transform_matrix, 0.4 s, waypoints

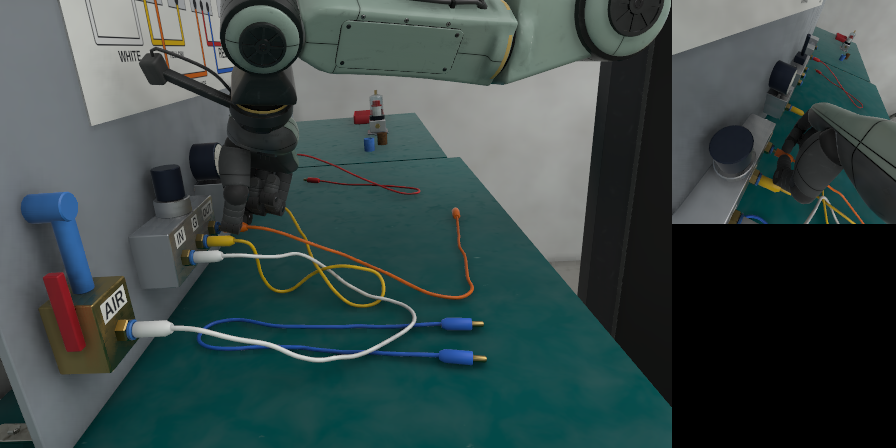R 446 -345 76, 30 -10 -95, -72 -68 -16, 0, tips 23 45 128, 25 68 130, 8 54 75, -13 52 67. Base. Camera 721 157 280, -62 -71 -34, -73 68 -8
matrix: 0.627 -0.720 0.297 0.446 -0.731 -0.676 -0.096 -0.345 0.269 -0.157 -0.950 0.076; gripper: 0.000; thumb: 0.023 0.045 0.128; index: 0.025 0.068 0.130; middle: 0.008 0.054 0.075; ring: -0.013 0.052 0.067
base: 0.000 0.000 0.000

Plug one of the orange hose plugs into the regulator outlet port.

matrix: 0.615 -0.731 0.296 0.457 -0.740 -0.664 -0.103 -0.354 0.272 -0.156 -0.950 0.078; thumb: 0.027 0.063 0.118; index: 0.029 0.049 0.118; ring: -0.013 0.051 0.067
